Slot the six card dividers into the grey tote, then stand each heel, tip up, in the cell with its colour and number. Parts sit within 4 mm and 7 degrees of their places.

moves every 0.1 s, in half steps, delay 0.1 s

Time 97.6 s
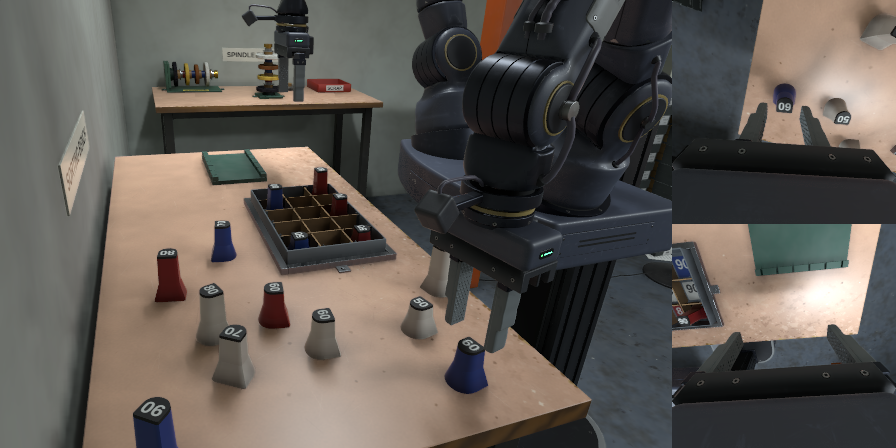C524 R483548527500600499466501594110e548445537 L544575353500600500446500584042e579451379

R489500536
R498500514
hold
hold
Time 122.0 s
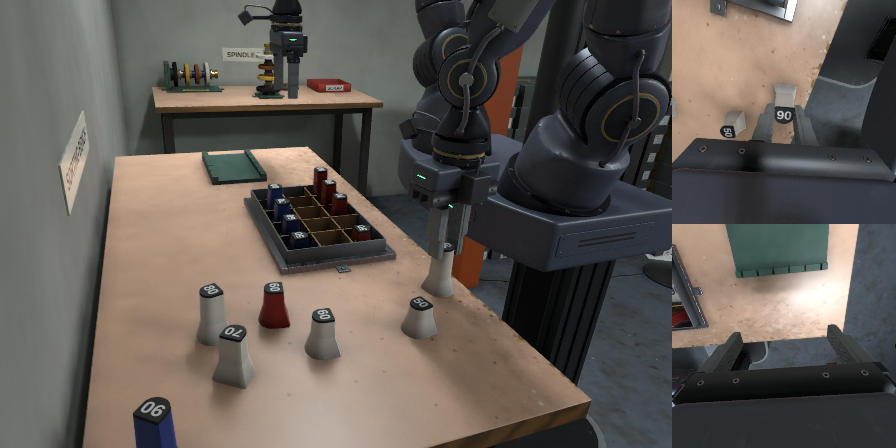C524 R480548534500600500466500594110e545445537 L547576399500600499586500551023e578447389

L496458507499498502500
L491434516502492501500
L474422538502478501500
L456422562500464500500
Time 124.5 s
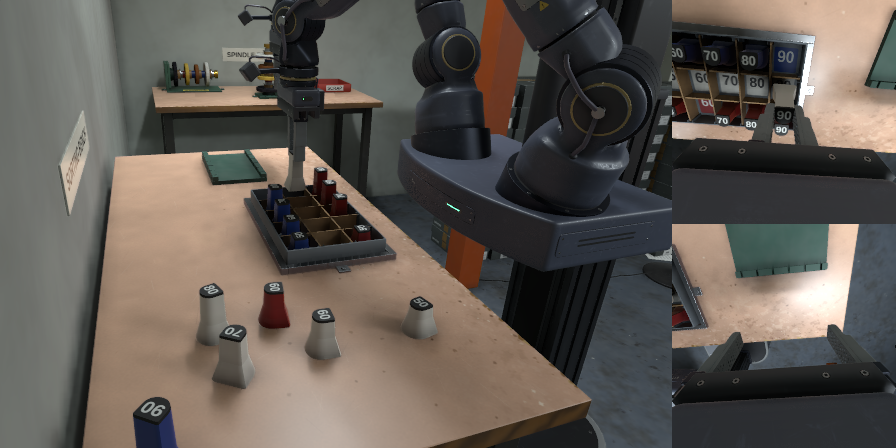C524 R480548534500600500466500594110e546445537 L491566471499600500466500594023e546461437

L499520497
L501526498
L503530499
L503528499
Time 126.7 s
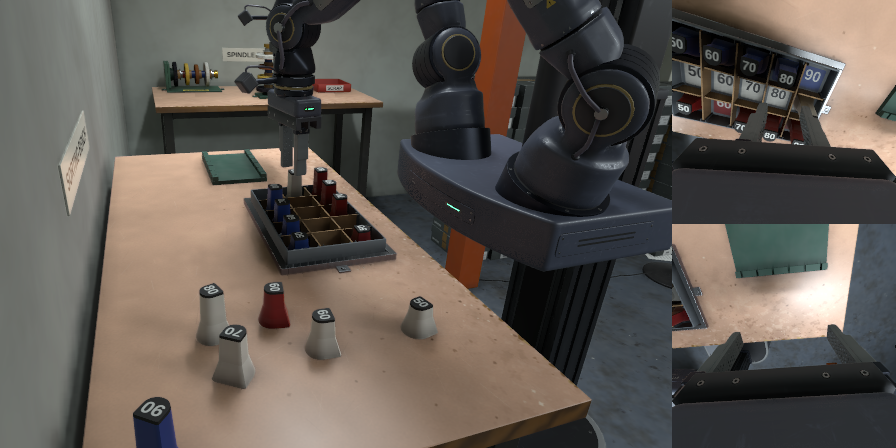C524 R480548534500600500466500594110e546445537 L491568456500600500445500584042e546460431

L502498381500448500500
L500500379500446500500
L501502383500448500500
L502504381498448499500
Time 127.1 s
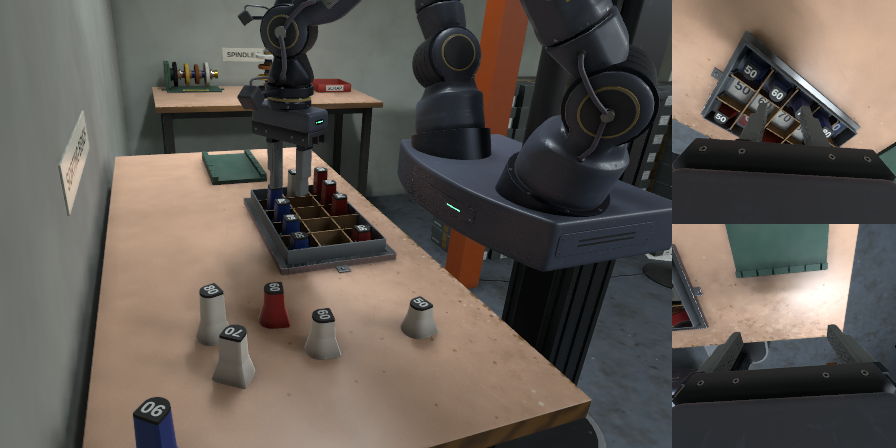C524 R480548534500600500466500594110e546445537 L491568430500600501417500556042e548456421

L502508381498448499500
L500512380500448500500
L501518383499450502500
L501522383497450501500
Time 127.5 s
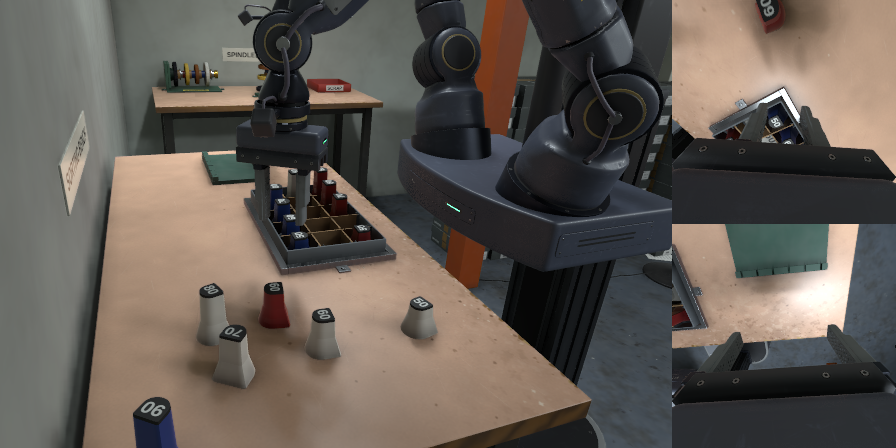C524 R480548534500600500466500594110e545445537 L491570404500600500402500519042e547457411

L501520396500454500500
L502516413500462500500
L501508444499476502500
L500502473499488502500
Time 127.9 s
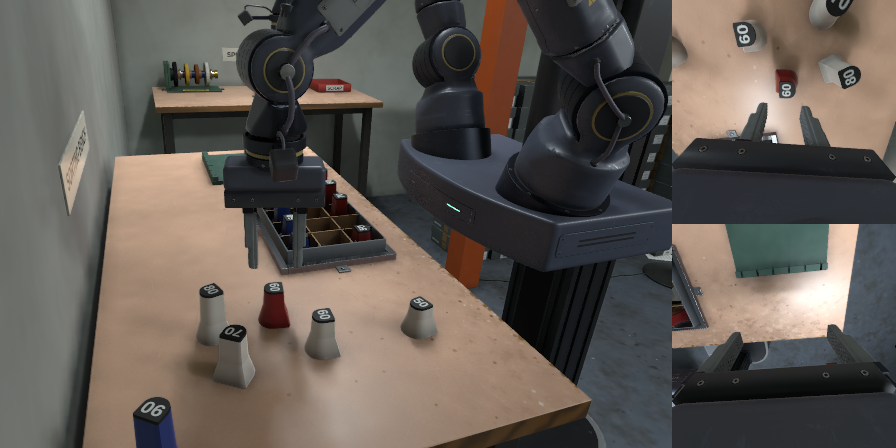C524 R480548534500600500466500594110e546445537 L491575381500600500401500486042e543462403

L501500490498496499500
hold
L502498501500500500500
hold
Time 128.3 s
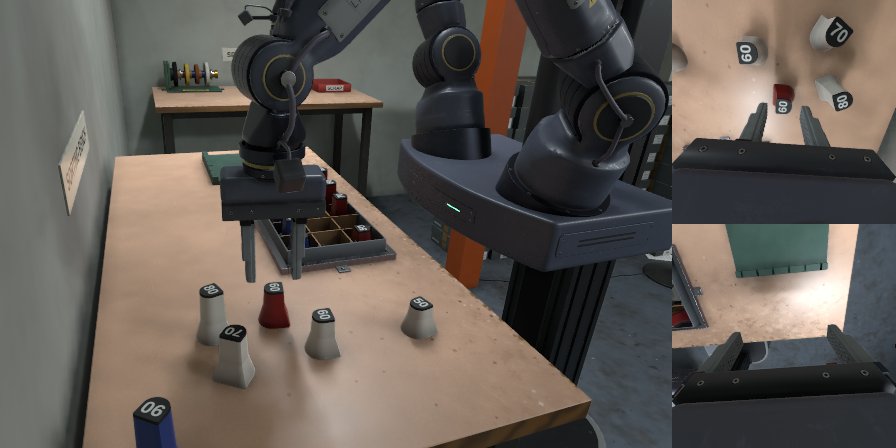C524 R480548534500600500466500594110e546445537 L491575378500600499402500480042e543463402

hold
hold
L502508501
L502520501500498500500
L502528501
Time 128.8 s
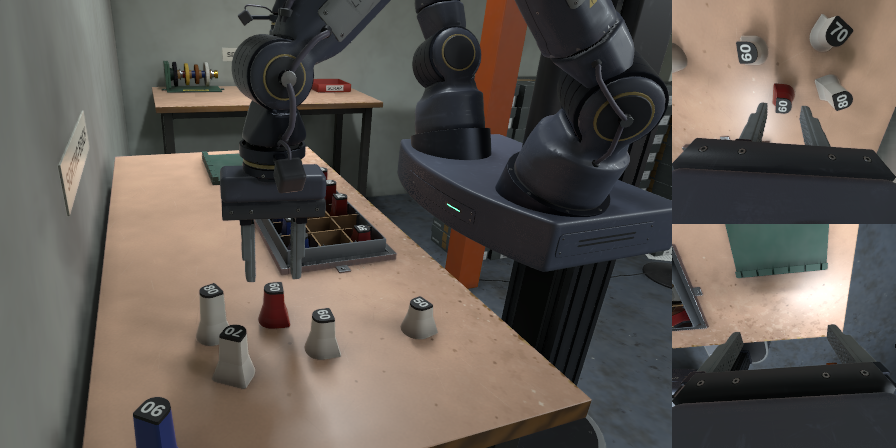C524 R480548534500600500466500594110e546445537 L491576378500600500402500480042e542463402

L501528503
L501522503
L502514501501500503460
L503504499502500501460
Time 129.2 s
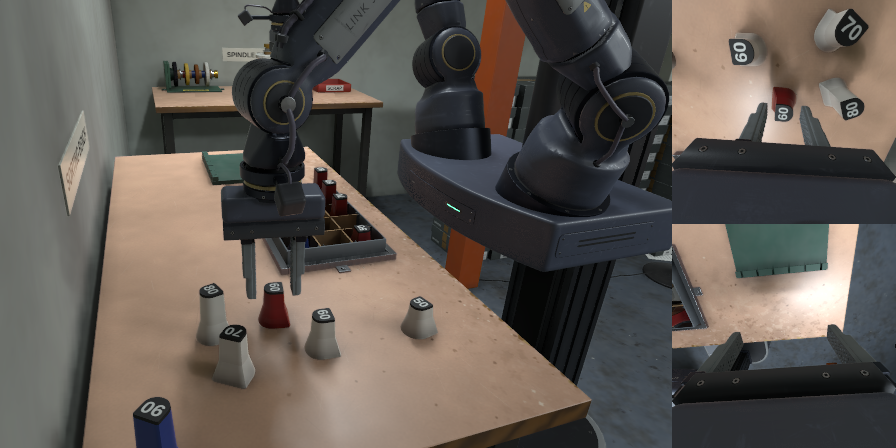C524 R480548534500600500466500594110e546445537 L491582378500600500402500479042e539466401

L503500499500500500460
hold
L502498501500500500465
hold
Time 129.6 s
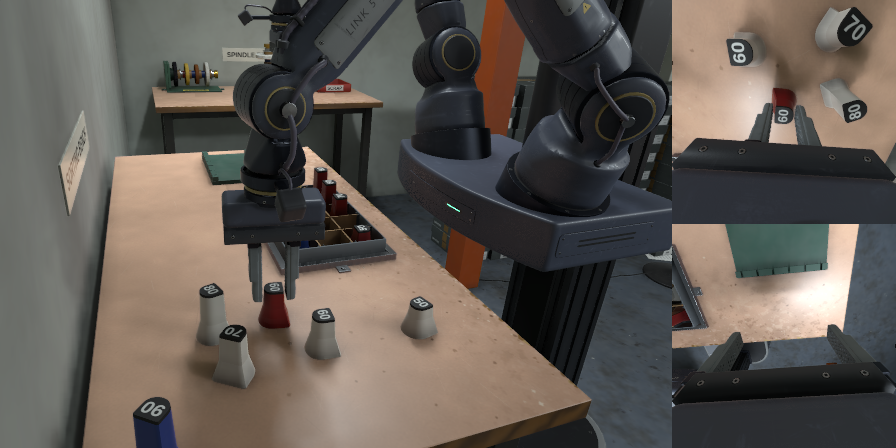C524 R480548534500600500466500594110e546445537 L491582378500600500402500479024e539466401

hold
L503492499
L504480501500504500500
L507458513500518500500
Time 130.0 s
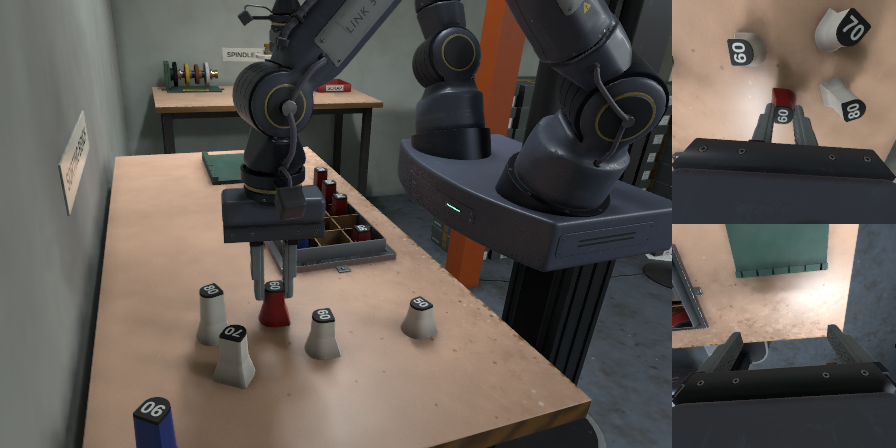C524 R480548534500600500466500594110e546445537 L491581378500600500402500479023e539466401

L513442525500536500500
L519444539500556500500
L524460551500572500500
L526478558500582500500
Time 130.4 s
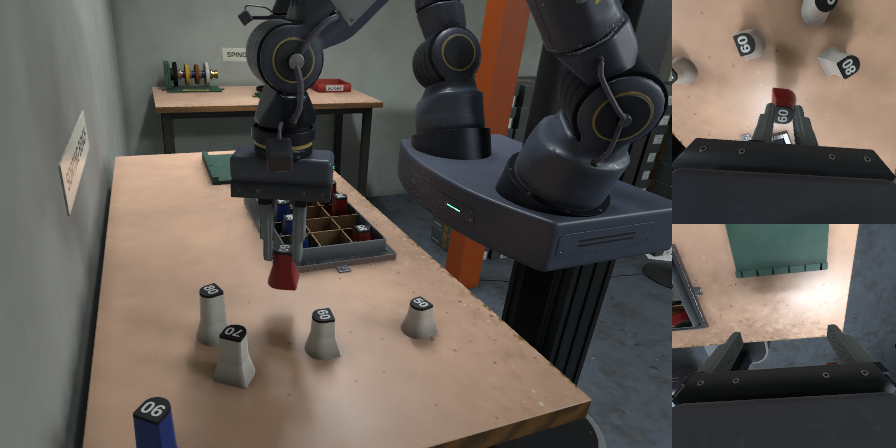C524 R481548534500600500466500594110e546445537 L494571385500600500401500511023e547459402

L528492559500584500500
L526498556500584500500
L526500556500584500500
L527500561502586501500
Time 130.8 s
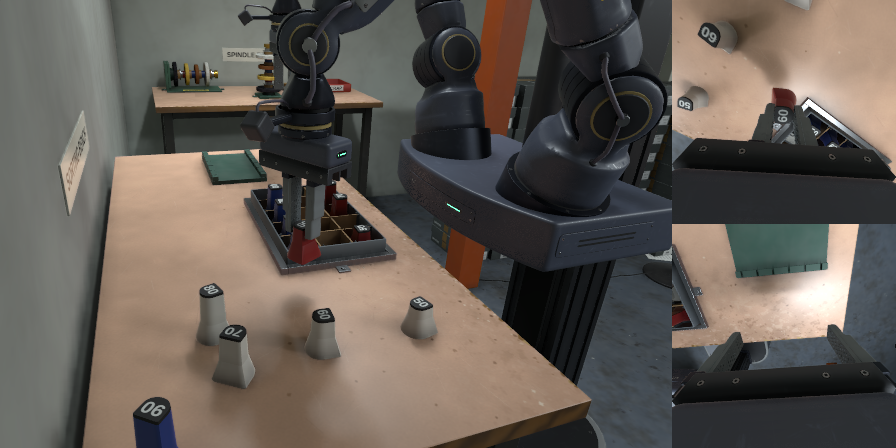C524 R480548534500600500466500594110e546445537 L500569399500600500433500574023e554454402

L528498559502582501500
L528498559500584500500
L528498559500586500500
L528498559500586500500
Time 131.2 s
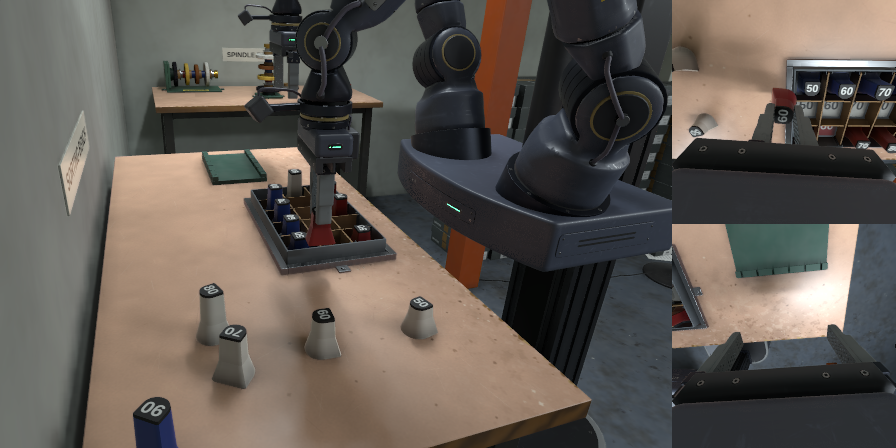C524 R480548534500600500466500594110e546445537 L504569410499600500481500598023e556453401

L528498559500584500500
L528498559500584500500
L528498559501584498500
L528500559501584498500
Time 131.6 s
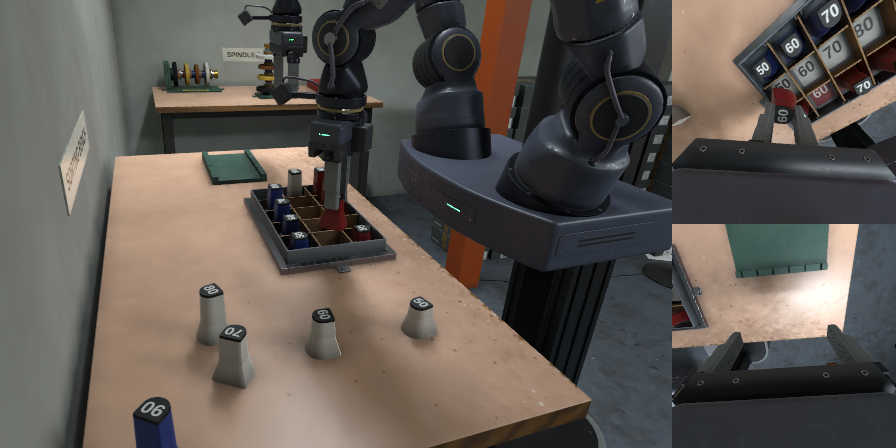C524 R480548534500600500466500594110e545445537 L511569425500600500551500586023e557452401

L528502559502584501500
L526506552502576501500
L522510544500566500500
L516512530500546500500
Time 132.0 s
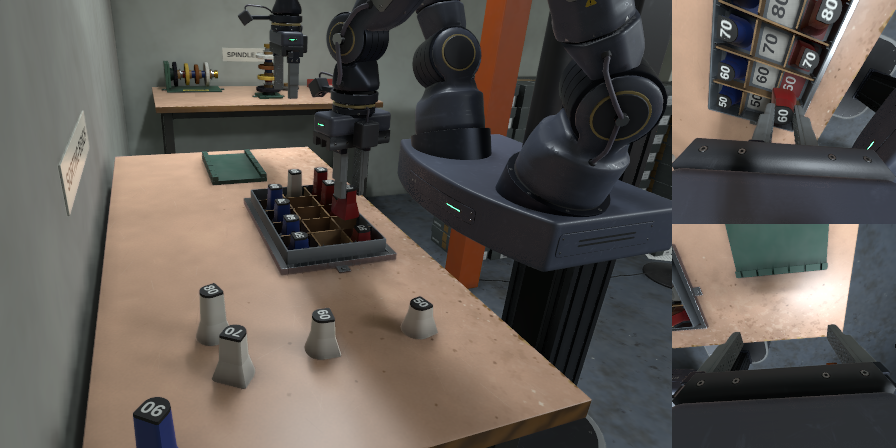C524 R480548534500600500466500594110e545445537 L515570435500600500587500550023e556453402

L510510516500524500500
L505506506
hold
hold
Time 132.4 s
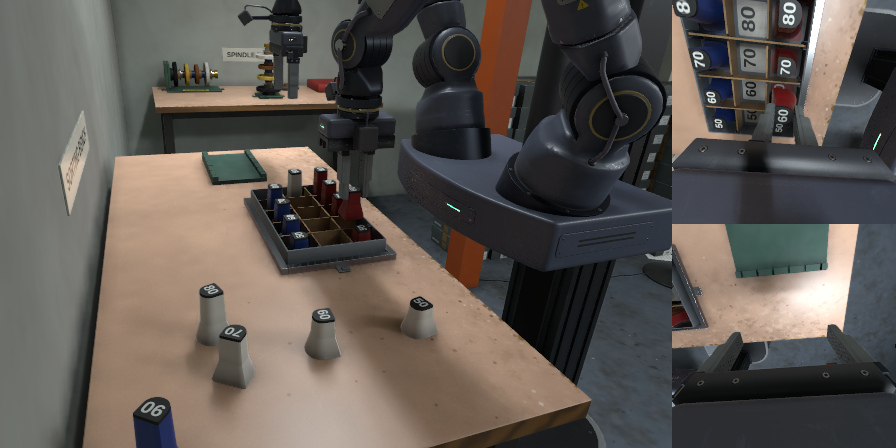C524 R480548534500600500466500594110e545445537 L517572439500600500594500534023e553454403

hold
L501504496
L499510496
L501520496
L501528498
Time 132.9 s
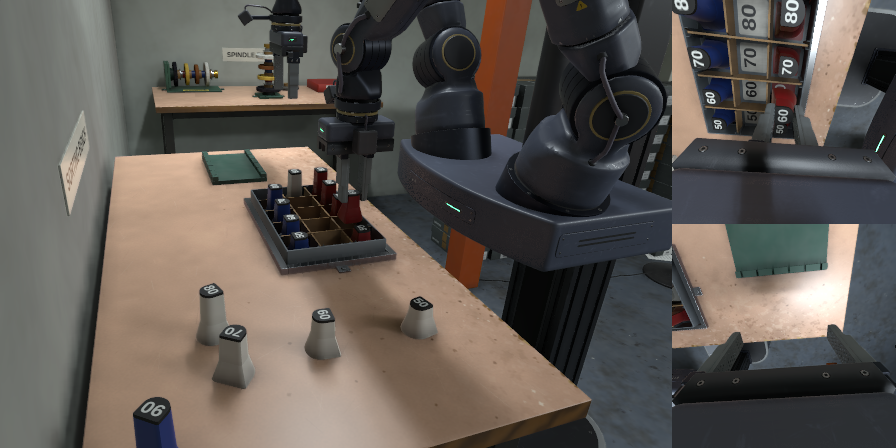C524 R480548534500600500466500594110e545445537 L516574438500600500594500535023e552455403

L503532499
L502530501
L503522499
L503514499502502501510
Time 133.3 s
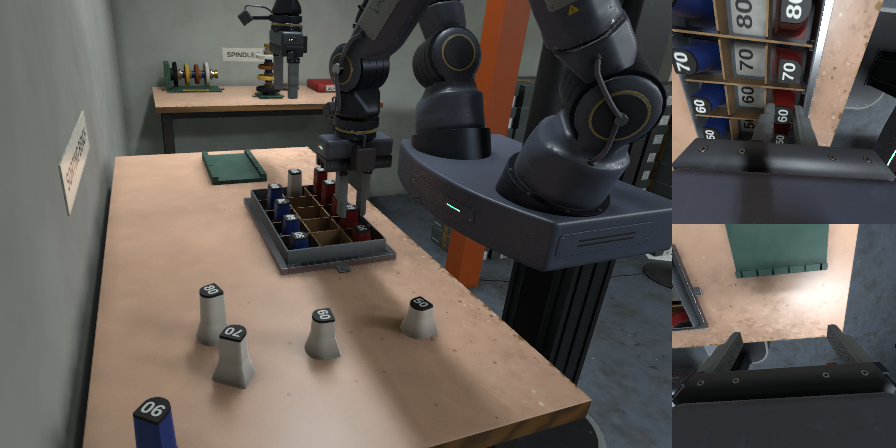C524 R480548534500600500466500594110e545445537 L516581438501600500594499535023e548458406

hold
L503500499500500500500
hold
hold
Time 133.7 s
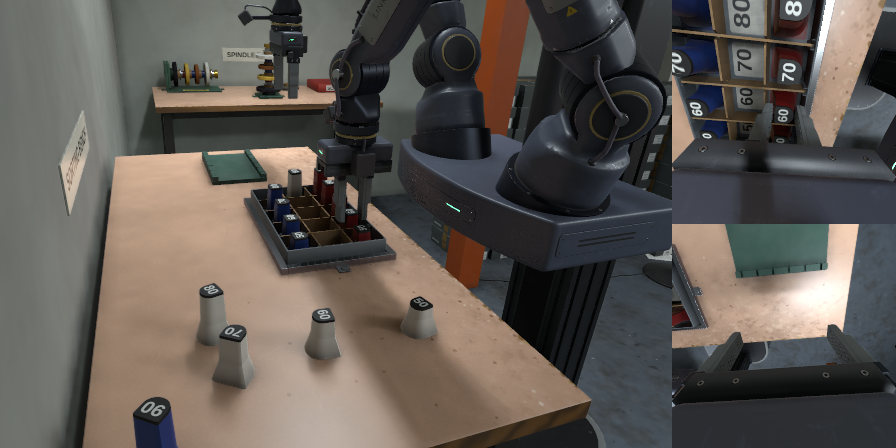C524 R480548534500600500466500594110e545445537 L516582438500600500594499534033e547458406

hold
hold
L502490501
L502480501
L501470498
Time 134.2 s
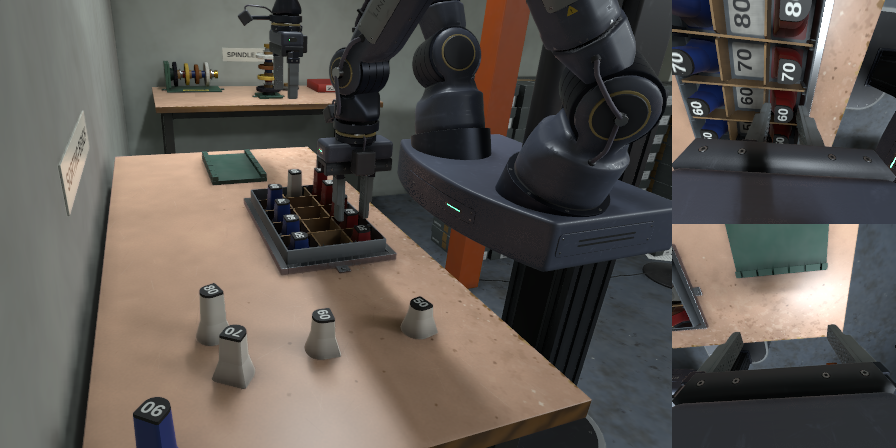C524 R480548534500600500466500594110e545445537 L516581438501600500594499534033e547458406

L502466492500500500509
L508476480500498500500
L514492461500494500500
L521498431500490500500
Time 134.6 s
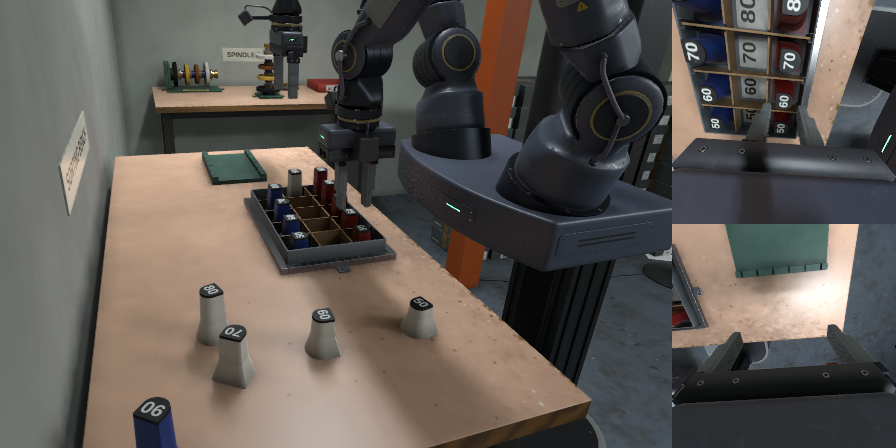C524 R480548534500600500466500594110e545445537 L517575435500600500594499535034e552455403

L527500406500488500500
L533500393499488502500
L535498387499486502500
L535498387500486500500
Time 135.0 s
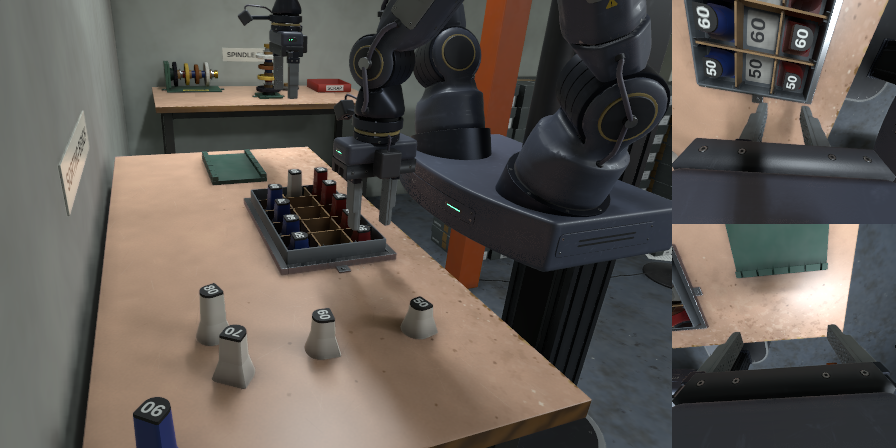C524 R480548534500600500466500594110e545445537 L524575412500600500589500545042e563452390

L533500387500486500500
L533500387498486499500
L534502391498486499500
L530504403500488500500
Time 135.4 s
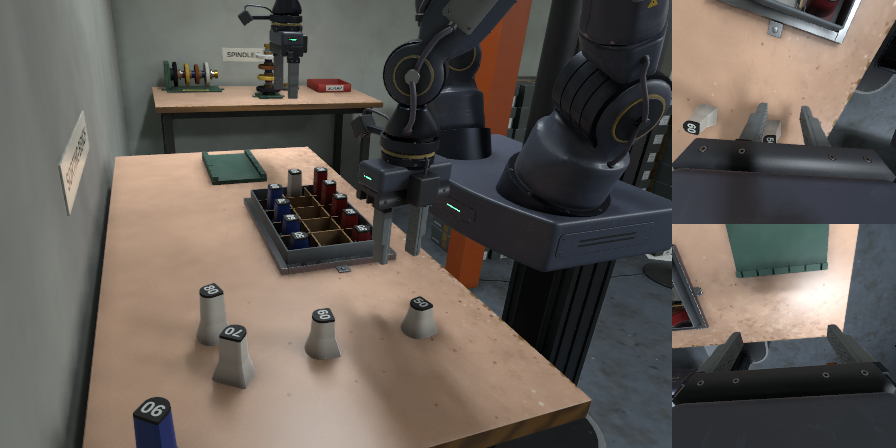C524 R480548534500600500466500594110e545445537 L530575391500600500585500553042e572452382

L525508420500490500500
L517508447
L508504473498496499500
hold
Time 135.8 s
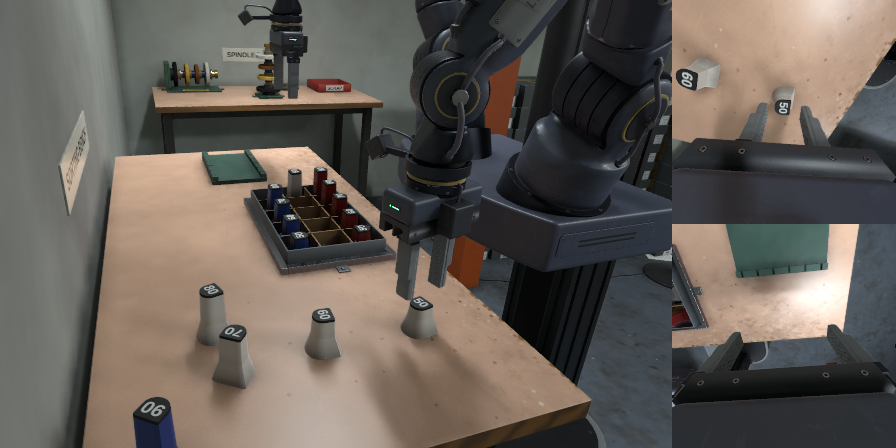C524 R480548534500600500466500594110e545445537 L535577376500600501581500558042e578453376

L501500498
hold
hold
hold
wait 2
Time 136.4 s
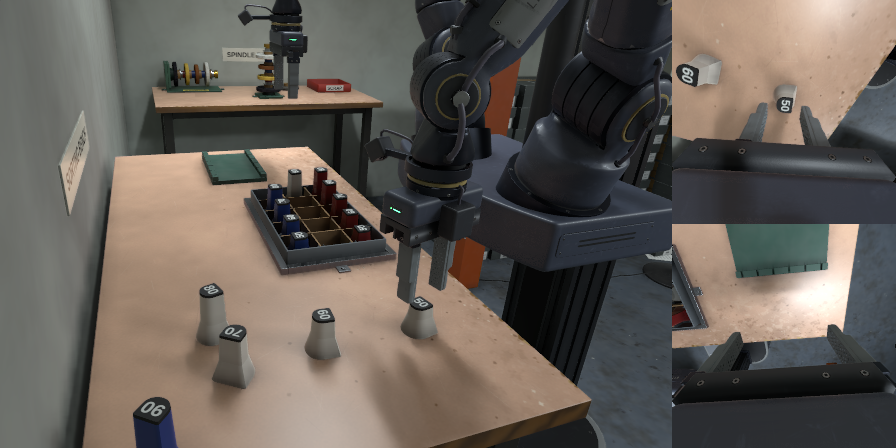C524 R480548534500600500466500594110e545445537 L535577375500600500581500559042e578453376

L501498503
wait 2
L502500501
hold
L502504501500502500500
L502510501500504500500
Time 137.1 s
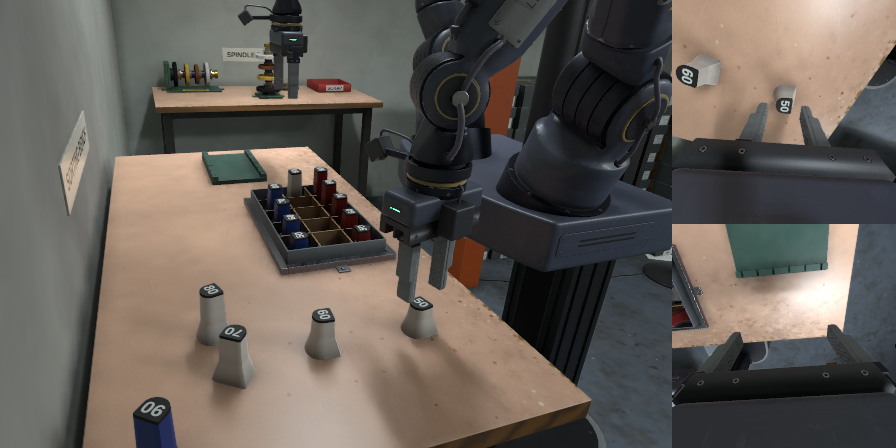C524 R480548534500600500466500594110e545445537 L535577375500600500581500559042e578453376

L502518501500504500500
L502522501
L502520501
L502514501
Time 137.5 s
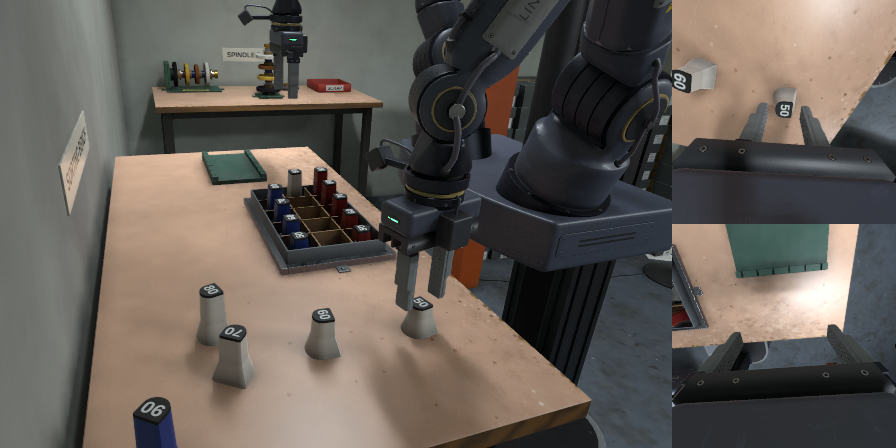C524 R480548534500600500466500594110e545445537 L535581376500600500582500557042e575455375

L502508501499502502460
L502502501500502500460
L502500501500500500460
L502498501500500500460
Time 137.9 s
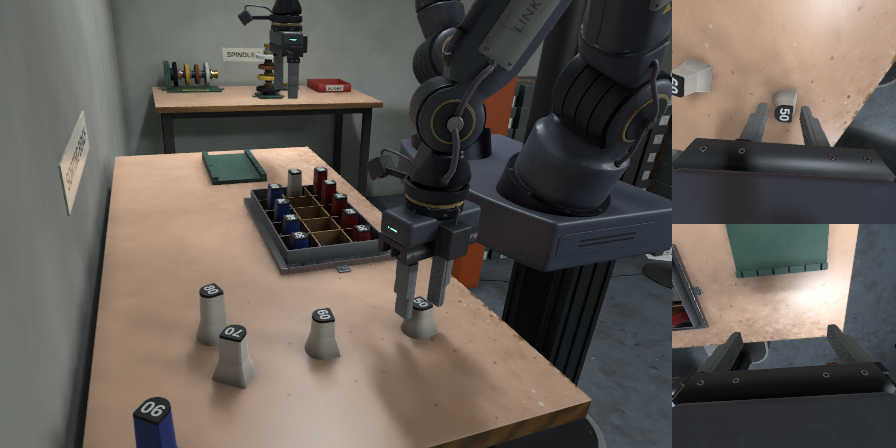C524 R480548534500600500466500594110e545445537 L535583376500600500583500556040e573456375

L502498501
hold
hold
L503494499
L501484503500496500500
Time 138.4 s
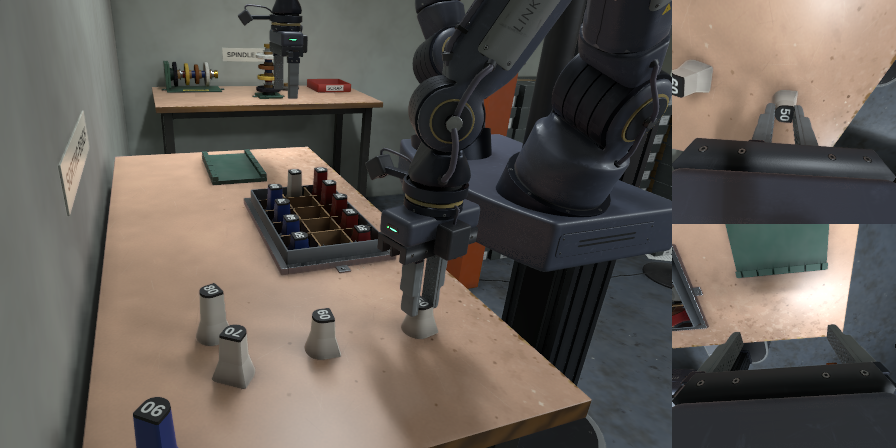C524 R480548534500600500466500594110e545445537 L535583376500600500583500556023e573456375

L498470506500490500500
L491462514500474500500
L485460527500452500500
L480466538500432500500
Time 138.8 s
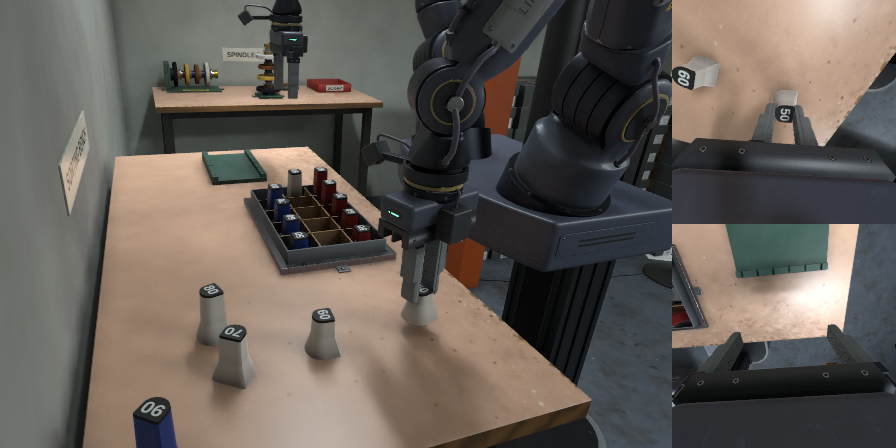C524 R481548534500600500466500594110e545445537 L534578377500600500577500564023e576453377

L477480545500422500500
L475492547499416502500
L474496549499414502500
L474498549502414501500
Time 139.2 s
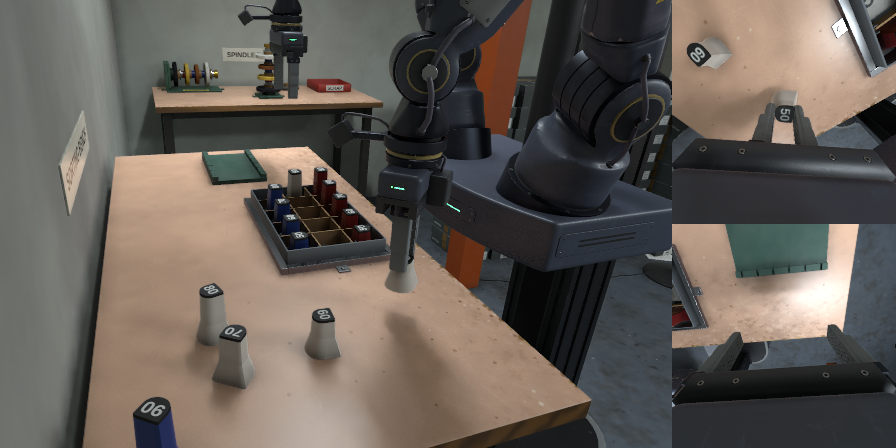C524 R480548534500600500466500594110e545445537 L529573386500600500532500595023e574450384

L476498549502414501500e466496548
L476500549500412500500
L474498549500412500500
L475498547500414500500
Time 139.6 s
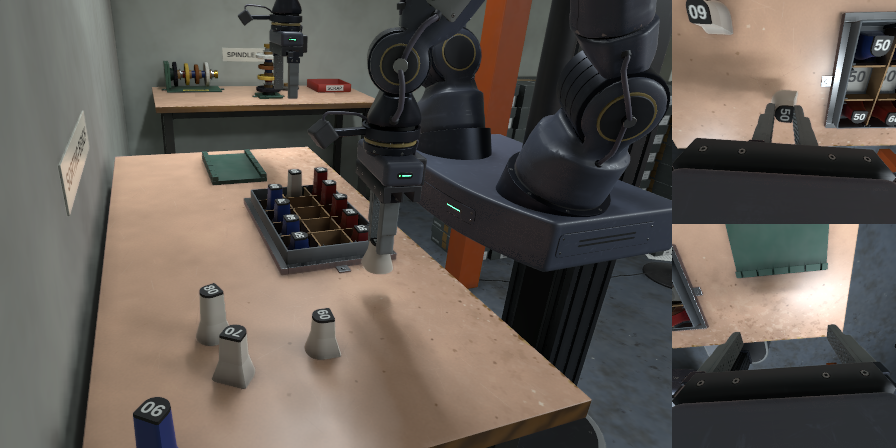C524 R480548534500600500466500594110e545445537 L523573397500600500468500595023e567449394

L474498549500412500500
L477500547500414500500
L475498547501414503500
L475498547501414503500
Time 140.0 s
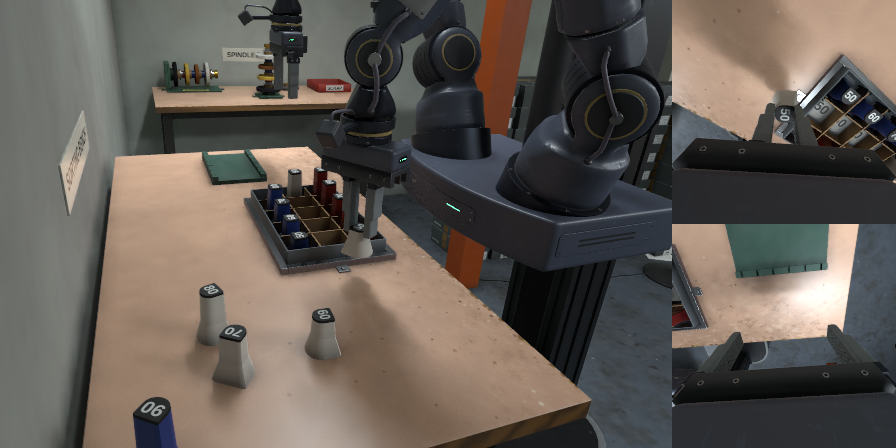C524 R480548534500600500466500594110e545445537 L517573407500600500417500556023e561449407

L475498547500416500500
L477500545500420500500
L479498542500426500500
L484498533500440500500
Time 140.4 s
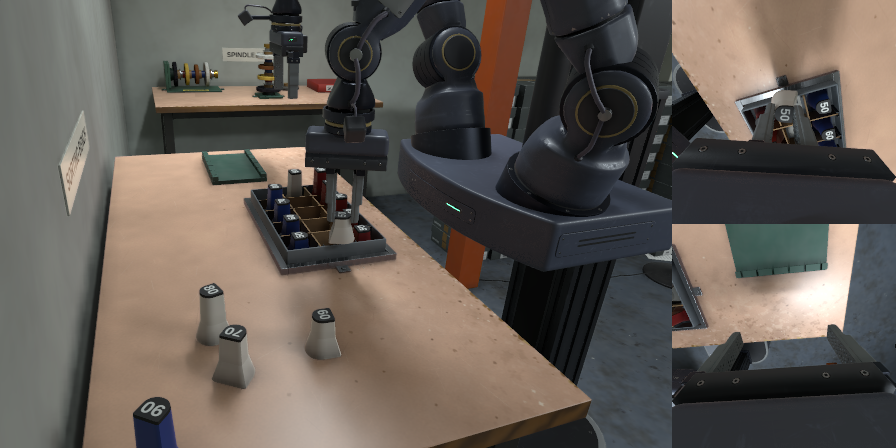C524 R480548534500600500466500594110e545445537 L511573417500600500400500496023e557450421

L492498518500464500500
L498500508501484503500
hold
L502498501500498500500
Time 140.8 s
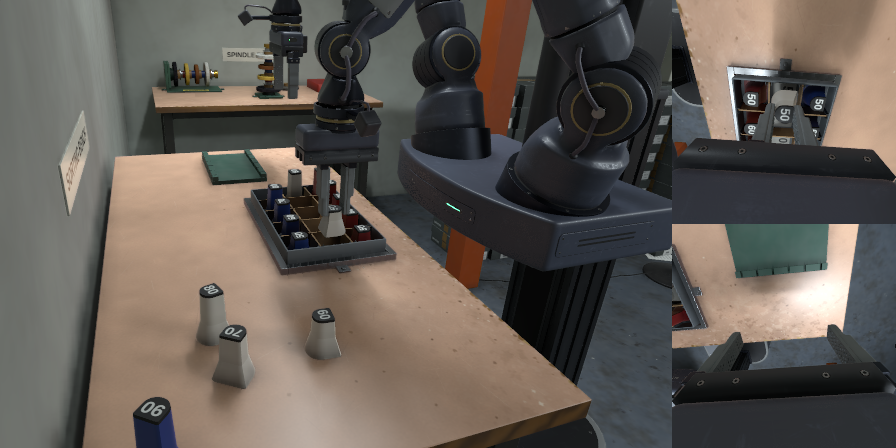C524 R480548534500600500466500594110e545445537 L509573422500600500406500466023e556452428

hold
hold
L501506498
L501512498
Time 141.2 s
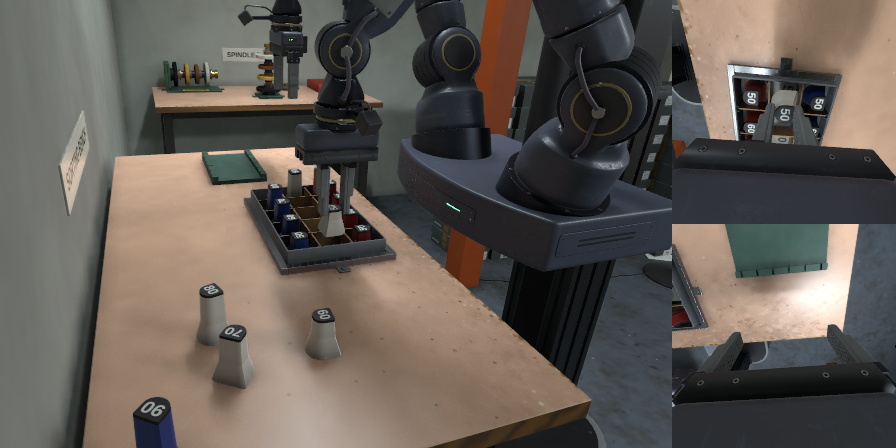C524 R480548534500600500466500594110e545445537 L509573422500600500406500465023e556452428

L501520498
L503528499
L503532499
L503530499
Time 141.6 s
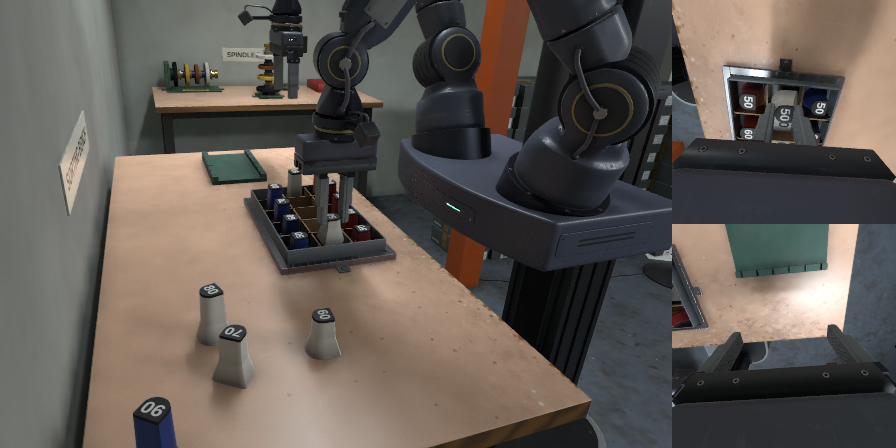C524 R480548534500600500466500594110e545445537 L508577422500600500406500465023e553454428

L503522499
L503512499500500500510
L503504499
hold
